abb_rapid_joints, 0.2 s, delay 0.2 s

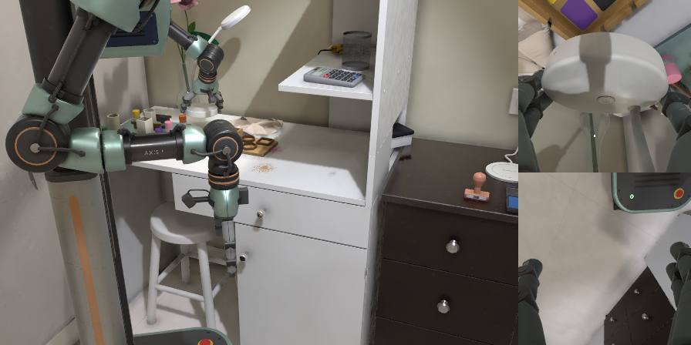R joints -40 9 128 7 -88 -85, 204 -259 846, 0 0 -100, 0 100 0, 126, tips 0 -75 146, 12 74 147, -12 74 147. L joints -42 65 98 29 -70 36, 202 631 854, -16 50 -85, -98 -21 5, 108, tips 0 63 146, 12 -62 147, -12 -62 147. Torso joints 834. Base. Camera 135 -1198 1462, 13 89 -43, 99 -15 -2
T_ROB_R: MoveAbsJ [-39.9,8.8,128.3,6.8,-88.1,-84.5], vmax, fine, tool0;
T_ROB_R: g_MoveTo 126.1;
T_ROB_R: Set_thumb [0.0,-74.9,145.6];
T_ROB_R: Set_index [11.5,73.6,146.7];
T_ROB_R: Set_middle [-11.5,73.6,146.7];
T_ROB_L: MoveAbsJ [-42.5,64.9,98.4,28.7,-70.0,36.4], vmax, fine, tool0;
T_ROB_L: g_MoveTo 108.3;
T_ROB_L: Set_thumb [0.0,63.3,146.5];
T_ROB_L: Set_index [11.5,-62.4,147.0];
T_ROB_L: Set_middle [-11.5,-61.8,147.2];
Set_torso [833.7];
Set_base [0.0,0.0,0.0];

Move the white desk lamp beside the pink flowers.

T_ROB_R: MoveAbsJ [-39.9,9.0,128.2,6.9,-88.0,-84.4], vmax, fine, tool0;
T_ROB_L: MoveAbsJ [-37.4,63.6,85.1,28.3,-58.7,18.5], vmax, fine, tool0;
T_ROB_L: g_MoveTo 93.8;
T_ROB_L: Set_thumb [0.0,26.8,146.4];
T_ROB_L: Set_index [11.5,-32.3,148.0];
T_ROB_L: Set_middle [-11.5,-32.7,148.3];
